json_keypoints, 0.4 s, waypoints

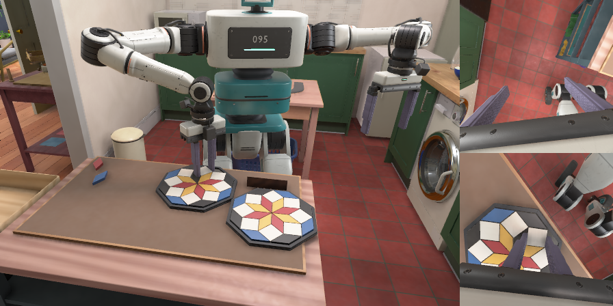R 335 -190 29, 0 0 -100, -49 87 0, 41. L 350 360 166, 0 0 -100, 20 -98 0, 128. Base. Camera 1180 -199 545, -88 9 -48, 10 100 1
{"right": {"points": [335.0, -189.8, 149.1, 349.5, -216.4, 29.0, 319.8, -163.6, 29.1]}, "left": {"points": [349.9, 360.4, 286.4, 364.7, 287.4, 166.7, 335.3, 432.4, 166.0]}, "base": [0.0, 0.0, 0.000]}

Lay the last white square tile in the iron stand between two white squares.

{"right": {"points": [334.8, -189.8, 149.2, 353.1, -222.8, 29.2, 316.0, -157.0, 29.2]}, "left": {"points": [350.0, 360.3, 286.4, 364.9, 287.3, 166.7, 335.5, 432.3, 166.1]}, "base": [-0.2, 0.1, 0.000]}
